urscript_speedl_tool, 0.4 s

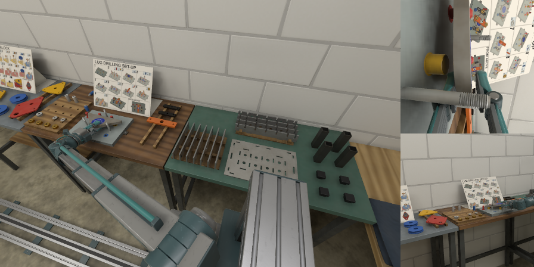R -575 721 763, 34 19 92, 6 -98 18, 21. Base. Camera 786, 0 72 70, 100 0 0

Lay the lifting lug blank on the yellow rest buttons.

speedl(in_tool([0.001, -0.022, 0.007, 0.00, 0.00, 0.00]), a=5)
rq_move(182)
set_base([0.000, 0.000, 0.000])
